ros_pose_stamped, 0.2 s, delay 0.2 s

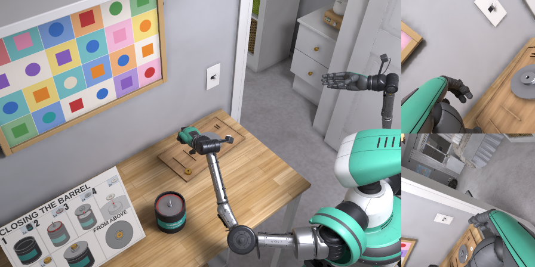R 449 -291 315, 50 86 -2, 79 -47 -39, 96, tips 15 -12 123, 21 106 124, 4 106 125, -13 107 122, -28 104 102. L 720 251 149, 37 0 -93, -86 37 -34, 52, tips 15 -13 124, 24 -80 125, 6 -81 125, -10 -40 66, -21 -39 59. Base. Camera -101 1040 1394, 48 -50 -72, -71 -70 1
right_pose: {position: {x: 0.4490, y: -0.2911, z: 0.3152}, orientation: {x: -0.676, y: -0.224, z: -0.527, w: 0.464}}
right_gripper: {position: 0.0960}
right_thumb: {thumb_x: 0.0149, thumb_y: -0.0120, thumb_z: 0.1231}
right_index: {index_x: 0.0211, index_y: 0.1056, index_z: 0.1242}
right_middle: {middle_x: 0.0039, middle_y: 0.1063, middle_z: 0.1253}
right_ring: {ring_x: -0.0126, ring_y: 0.1067, ring_z: 0.1216}
right_little: {little_x: -0.0281, little_y: 0.1044, little_z: 0.1022}
left_pose: {position: {x: 0.7200, y: 0.2515, z: 0.1485}, orientation: {x: -0.550, y: 0.814, z: -0.103, w: 0.155}}
left_gripper: {position: 0.0518}
left_thumb: {thumb_x: 0.0148, thumb_y: -0.0134, thumb_z: 0.1241}
left_index: {index_x: 0.0241, index_y: -0.0800, index_z: 0.1252}
left_middle: {middle_x: 0.0060, middle_y: -0.0806, middle_z: 0.1252}
left_ring: {ring_x: -0.0101, ring_y: -0.0400, ring_z: 0.0660}
left_little: {little_x: -0.0212, little_y: -0.0393, little_z: 0.0590}
base: {forward: 0.0000, left: 0.0000, turn_left: 0.000}

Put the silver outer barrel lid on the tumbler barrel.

right_pose: {position: {x: 0.4489, y: -0.2912, z: 0.3151}, orientation: {x: -0.676, y: -0.224, z: -0.527, w: 0.464}}
left_pose: {position: {x: 0.7367, y: 0.1648, z: 0.1212}, orientation: {x: -0.521, y: 0.848, z: -0.064, w: 0.077}}
left_thumb: {thumb_x: 0.0149, thumb_y: -0.0135, thumb_z: 0.1241}
left_middle: {middle_x: 0.0059, middle_y: -0.0807, middle_z: 0.1252}
left_ring: {ring_x: -0.0101, ring_y: -0.0397, ring_z: 0.0659}
left_little: {little_x: -0.0212, little_y: -0.0393, little_z: 0.0599}
